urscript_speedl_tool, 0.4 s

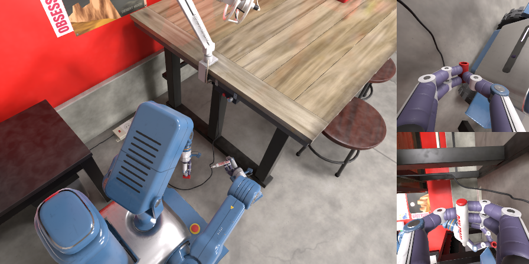R 188 1205 686, -49 10 86, 4 100 -9, 10, tips 0 -15 128, 12 12 129, -12 13 130. L -22 1301 648, 4 85 -53, -15 -52 -84, 0, tips 0 8 142, 12 -9 145, -12 -9 145. Camera 1491, 3 81 58, 100 -3 0

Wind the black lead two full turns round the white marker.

speedl(in_tool([-0.003, 0.001, 0.000, 0.00, -0.02, 0.00]), a=5) # right
rq_move(255) # right
set_thumb([0.000, 0.000, 0.000]) # right
set_index([0.000, 0.000, 0.000]) # right
set_middle([0.000, 0.000, 0.000]) # right
speedl(in_tool([0.140, 0.106, -0.093, -0.32, 0.43, -0.74]), a=5) # left
rq_move(255) # left
set_thumb([0.000, 0.000, 0.000]) # left
set_index([0.000, 0.000, 0.000]) # left
set_middle([0.000, 0.000, 0.000]) # left
